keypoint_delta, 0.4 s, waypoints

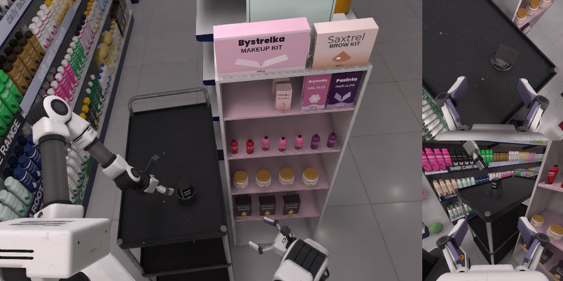R 52 1143 523, -82 18 55, 56 0 83, 96. L -303 1092 709, 33 85 40, 77 -1 -63, 96. Camera 2107, -8 76 64, 99 10 0

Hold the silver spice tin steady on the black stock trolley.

R500500500500500501501500500 L503492501494503502488502496
